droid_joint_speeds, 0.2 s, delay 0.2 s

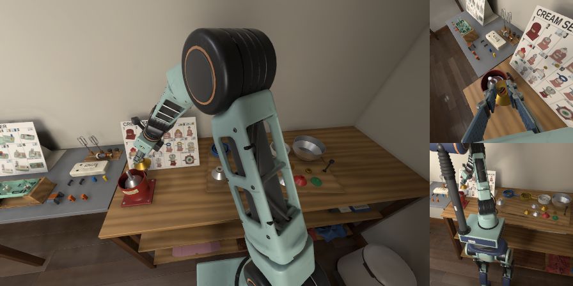R joints -25 28 8 104 44 25 107, 500 404 261, 21 55 -81, 93 -38 -1, 27. Torso joints 418. Base. Camera 3 126 761, 74 -8 -67, -11 -99 0

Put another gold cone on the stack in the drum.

[-0.11, 0.18, 0.04, -0.08, 0.02, -0.16, 0.05, 0.85, 0.000, 0.000, 0.000, 0.00]
